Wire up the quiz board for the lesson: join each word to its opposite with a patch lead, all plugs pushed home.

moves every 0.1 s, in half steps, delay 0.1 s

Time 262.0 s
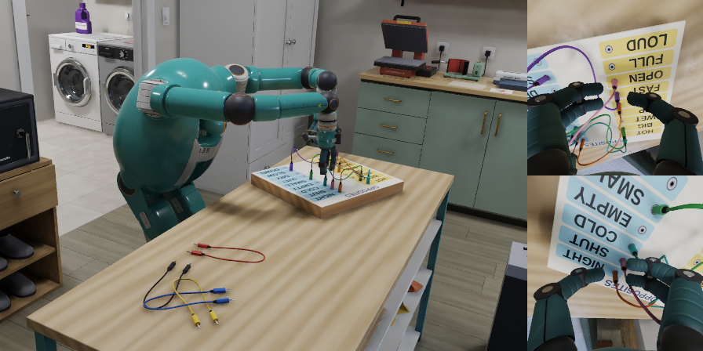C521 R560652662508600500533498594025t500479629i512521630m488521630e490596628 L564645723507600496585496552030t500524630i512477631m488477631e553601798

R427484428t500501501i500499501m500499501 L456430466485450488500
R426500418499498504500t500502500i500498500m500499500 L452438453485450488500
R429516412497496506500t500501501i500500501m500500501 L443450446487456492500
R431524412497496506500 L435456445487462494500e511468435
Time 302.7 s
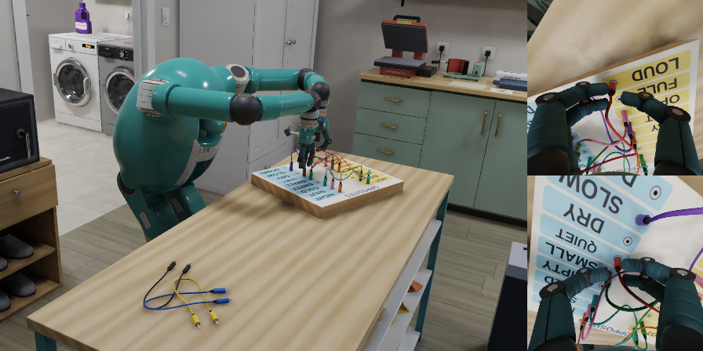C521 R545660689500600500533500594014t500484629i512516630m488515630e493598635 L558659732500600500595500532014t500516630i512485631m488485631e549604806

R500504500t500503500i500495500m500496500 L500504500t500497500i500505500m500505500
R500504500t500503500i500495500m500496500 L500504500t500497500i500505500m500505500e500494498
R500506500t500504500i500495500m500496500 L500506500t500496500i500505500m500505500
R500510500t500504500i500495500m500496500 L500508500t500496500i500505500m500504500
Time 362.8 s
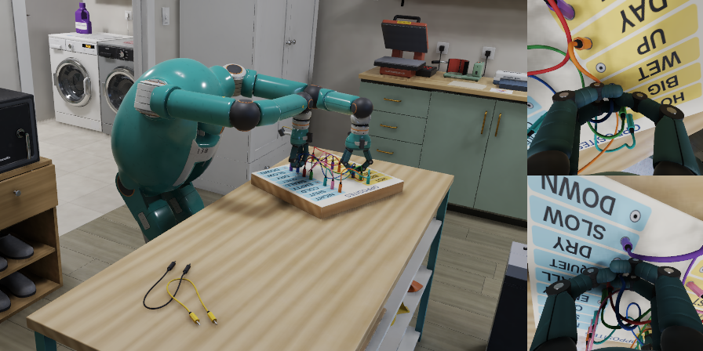C521 R539662696501600501546499589000t500492628i512502627m488501628e493603636 L591662693501600499598499519000t500508628i512501627m488501627e555612758

R503522496 L498524502
R503528496 L498516500
R503530496 L498508498
R503528496 L498502500
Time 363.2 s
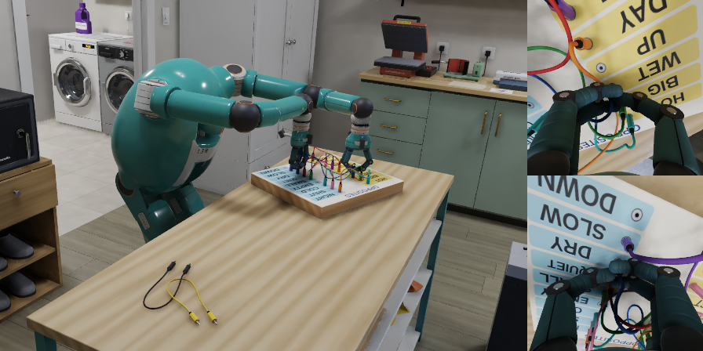C521 R540664696501600501546499589000t500492628i512501626m488500627e493604636 L591662693501600500598499519000t500508629i512501628m488501628e555612758

R500530498 L498498500
R500532500 L498498500e502490502
Rt500503500m500501503 L500498500
Ri500502504 L500500500m500501500
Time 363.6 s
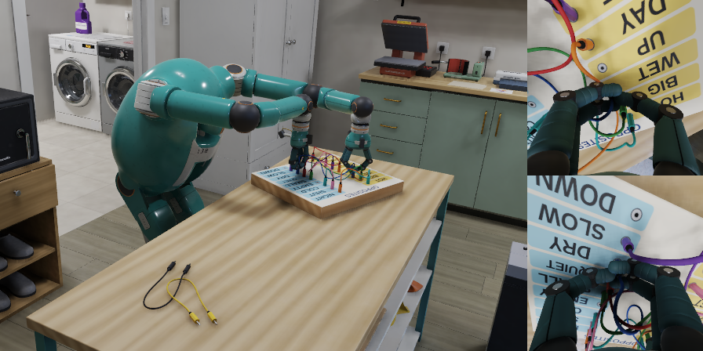C521 R540664696502600501546498589000t500492627i512500625m488500626e493604635 L591661693501600500598499519000t500508630i512500630m488500629e555611758

Rt500504499i500501503m500501502 Li500501499
Rt500505499 Lt500495497m500502499
R498528500
R498516500t500500501i500506504m500506503 L500498498t500500498i500496500m500496500
R498502500t500491503i500515506m500516505 L500496500t500509500i500485501m500485501
R500490502t500485503i500521505m500521504 L500490500t500515500i500484500m500484500
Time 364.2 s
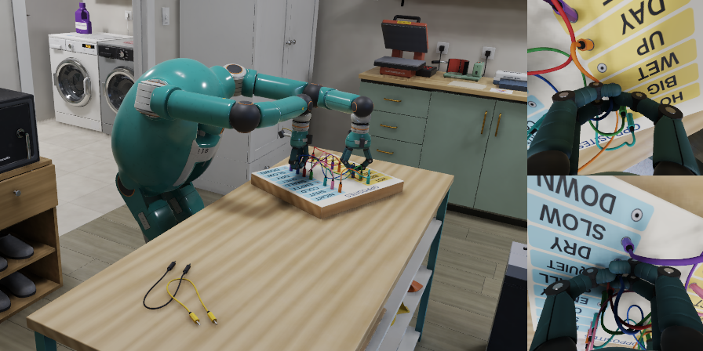C521 R539664696501600501546499589000t500492627i512501625m488500626e493604635 L591661693501600500598499519000t500507630i512499629m488500629e555611758

R499482504t500485503i500522505m500522504 L500486500t500515501i500481501m500481501
R500482502t500491501i500515502m500515502 L500488500
R500486500t500496500i500506501m500506501 L500494500
Ri500501500m500501500
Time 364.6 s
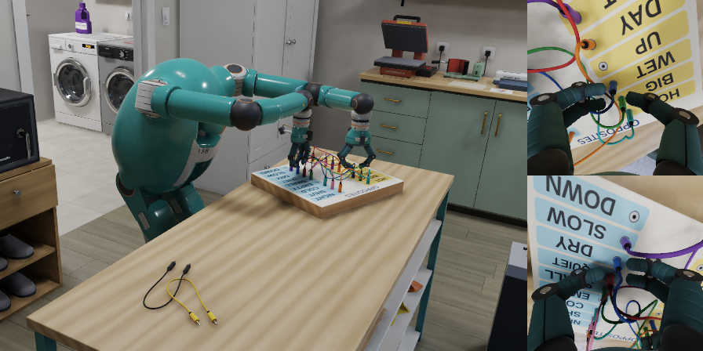C521 R539660696500600500546500589029t500477630i512523631m488523631e493602636 L591659693501600500598499519027t500523630i512479630m488479630e556609758

Rt500500499
R500500500
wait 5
L500502500
hold
hold
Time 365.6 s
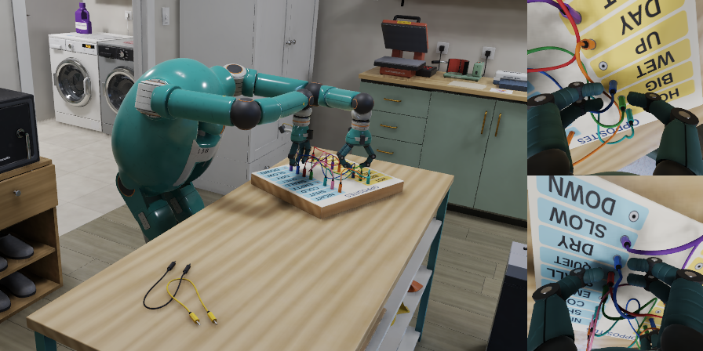C521 R539660696500600500546500589029t500477629i512523631m488523631e493602636 L591658693500600500598500519030t500524630i512478630m488477630e556609758

R489486505500506500500i500499500m500499500e500484498 L496486512
R479468505500512502500t500503499i500497499m500497499 L493466525
R473446490500526502500t500501500i500499500m500499500 L487438541500496500500
R472436468500540502500t500503499i500497499m500497499 L478420545498490500500
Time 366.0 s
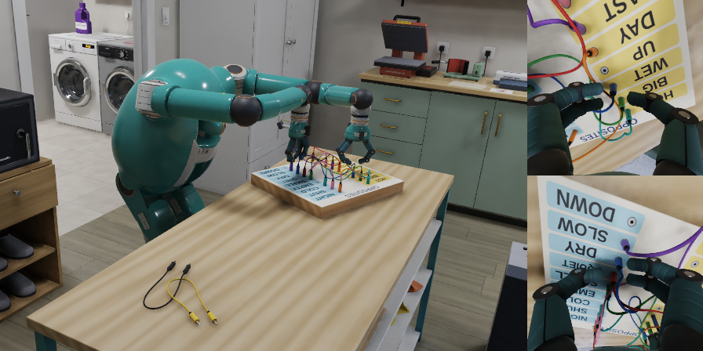C521 R536655696500600500551500586027t500478629i512522631m488521630e493599635 L590654696501600500598499519030t500524630i512478630m488477630e556608761

R482446437500550502500t500501500i500498500m500498500 L464416544495474493500e502460565
R495464415500558502500 L451420536493458489500e497448570
R500466409500562502500 L436434524489446489500e494454562
R498462411499564504500t500501500i500498500m500498500 L423452514487440490500
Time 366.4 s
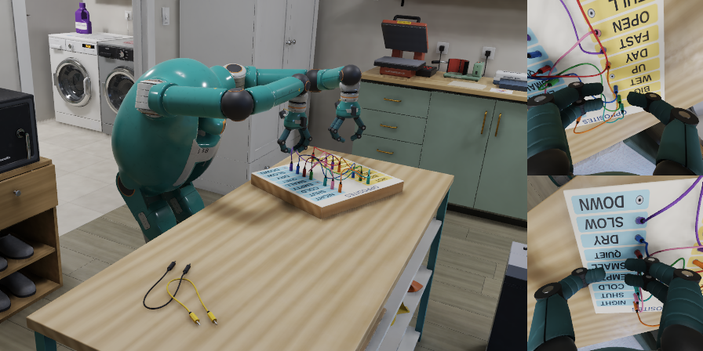C521 R534644682499600500581501559023t500479629i512520630m488519630e488593625 L581636705507600496591495542030t500524630i512477630m488477630e556599775

R493452418500564502500t500499500i500500501m500500501 L416464509485438490500
R486444422500564502500t500502499i500498499m500498499 L414472509483440492500
R482438425497560504500t500500501i500501500m500501500 L420470512483448492500
R483436427497554504500 L429466515487458494500e493468521
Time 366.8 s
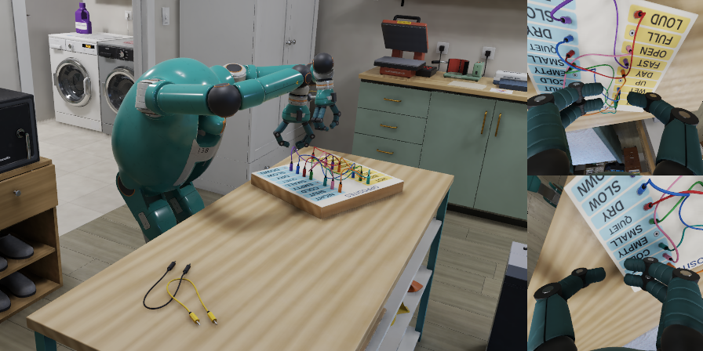C521 R532635666498600501598502521023t500479629i512519631m488519631e479587615 L565629707517598491568495574030t500524630i512477630m488477630e555595784

R487444434498544502500e463466473 L455472516490472499500e491464521
R488458440498534502500 L480482515496484501500e491470519
R494478457498520502500 L495490509
R497498475500510500500 L499500504500498500500
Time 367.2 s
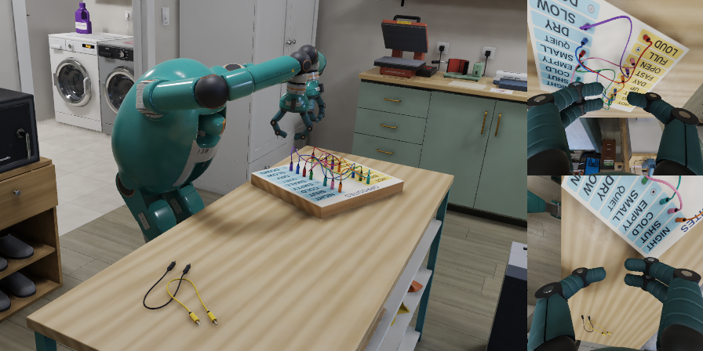C521 R529622650496600501599504485023t500479630i512520630m488519630e471581609 L555622711523597488549500587030t500524630i512477630m488477630e553588788

R500506488500504500500
hold
hold
hold
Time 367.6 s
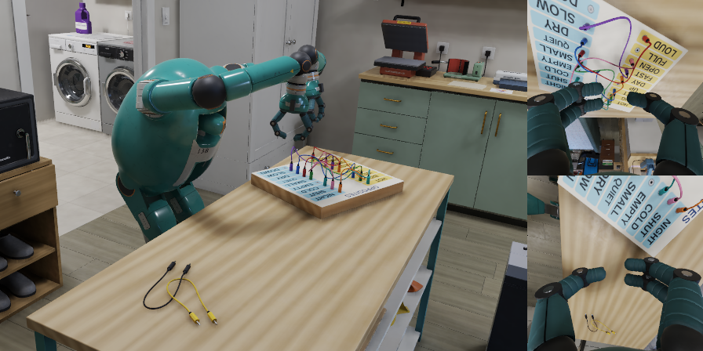C521 R529623648496600501598504482023t500479630i512520630m488519630e469580607 L555623711523597488548500588030t500524630i512477630m488477630e553588789

hold
hold
L500498498
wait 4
B500497500
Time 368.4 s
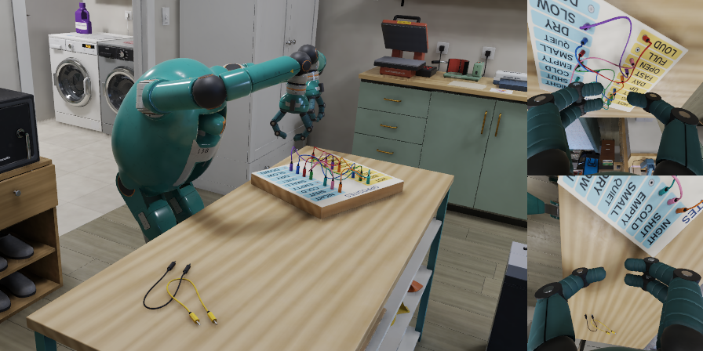C521 R529623648496600501598504482023t500479630i512520630m488519630e469580607 L555623711523597488548500587030t500524630i512477630m488477630e553588788

B500494500
B500492500
B500489500
B499487500
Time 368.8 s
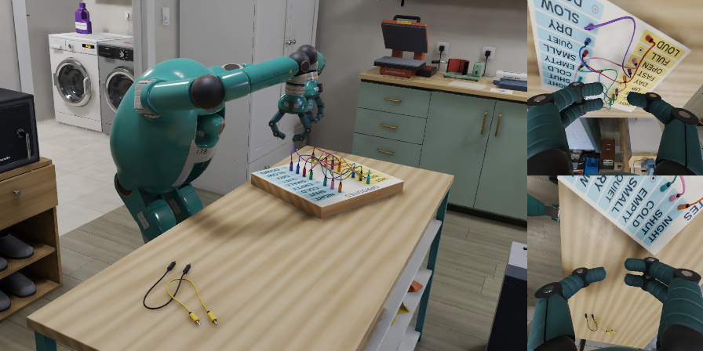C521 R527623645496600501598504482023t500479630i512520630m488519630e468580605 L554623708523597488549500587030t500524630i512477630m488477630e552588787

L500500500 B499484500
B499481500
B500479500
B500477500
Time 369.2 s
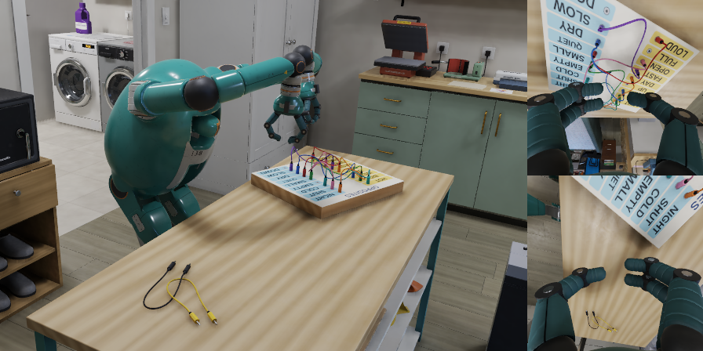C521 R523623639496600501598504482023t500479630i512520630m488519630e465580600 L550623702523597488548500587030t500524630i512477630m488477630e548588781

R500502500 B499475500
B499472501
B499470501
B499469500
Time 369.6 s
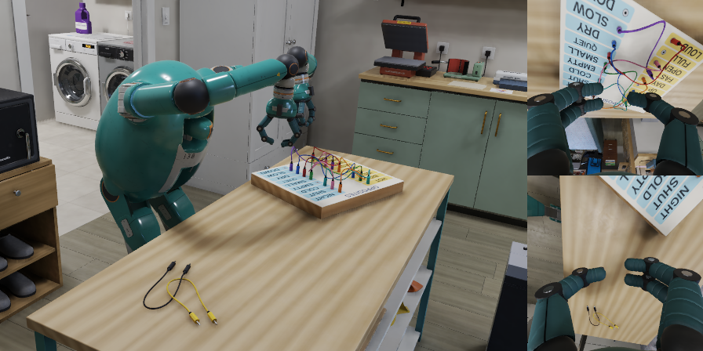C521 R518623630496600501598504482023t500479630i512520630m488519630e459581590 L544623693523597488548500588030t500524630i512477630m488477630e543588772

B499467500
B499465500
B499464500
B499463500
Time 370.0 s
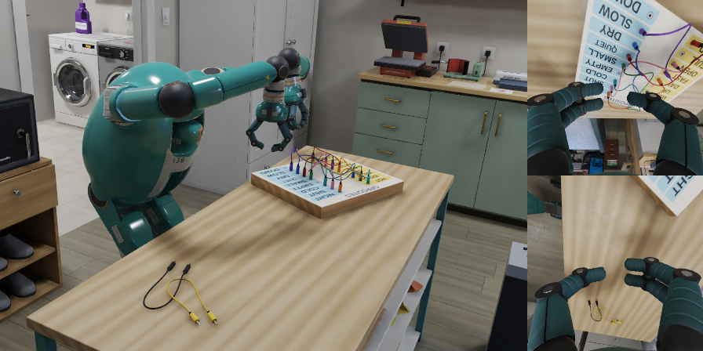C521 R511623619496600501598504482023t500479630i512520630m488519630e452581578 L538623682523597488548500588030t500524630i512477630m488477630e535588759

B499463500
B499462500
B499460500
B499460501
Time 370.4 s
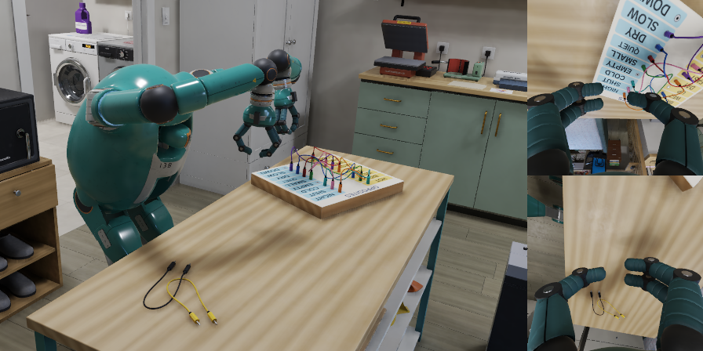C521 R503623605496600501598504482023t500479630i512520630m488519630e444581564 L529623668523597488548500588030t500524630i512477630m488477630e527588745

B499460501
B499460500
B499461500
B499461500
